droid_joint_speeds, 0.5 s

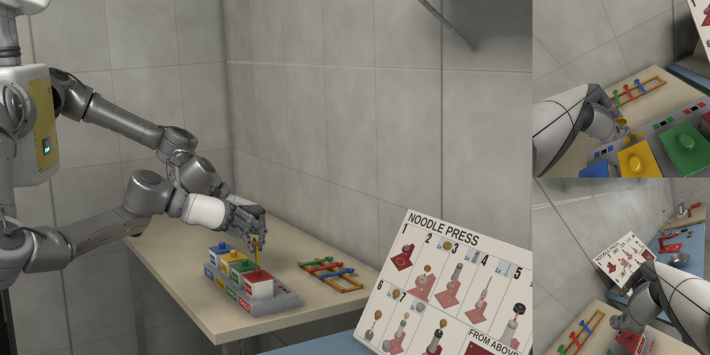R joints 10 58 -39 128 -12 -60 144, 597 -283 211, 65 54 -53, 63 -77 -1, 24, tips 14 22 134, 17 79 135, 7 47 80, -11 43 71. L joints 61 16 -83 96 20 -91 120, 621 -89 94, 11 -16 -98, -93 -37 -4, 0, tips 17 -44 134, 17 -61 135, 7 -49 68, -11 -46 60. Torso joints 793. Base. Camera 543 -1687 612, 7 98 -21, 99 -8 -6

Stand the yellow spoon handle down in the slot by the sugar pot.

[0.00, 0.00, 0.00, 0.00, 0.00, 0.00, 0.00, 0.77, 0.000, 0.000, 0.000, 0.000, 0.000, 0.000, 0.000, 0.000, 0.000, 0.000, 0.000, 0.000, -0.03, -0.02, -0.05, -0.05, -0.09, 0.03, 0.03, 1.00, 0.000, 0.000, 0.000, 0.000, 0.000, 0.000, 0.000, 0.000, 0.000, 0.000, 0.000, 0.000, 0.000, 0.000, 0.000, 0.000]
